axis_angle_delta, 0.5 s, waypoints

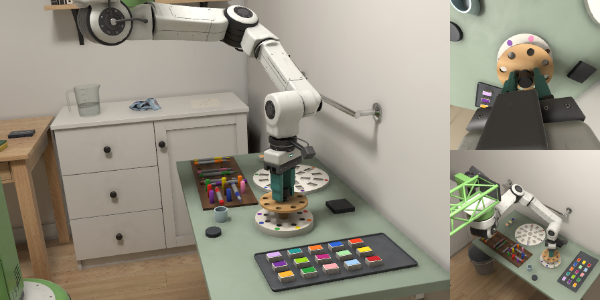R 729 -177 848, 0 0 -100, 81 58 0, 36. Base. Camera 402 -1223 1334, 16 93 -32, 98 -19 -5

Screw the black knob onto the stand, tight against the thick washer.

position: 0.0 -0.1 0.1; rotation: 0.00 0.00 1.00 35.1
base: 0.0 0.0 0.0
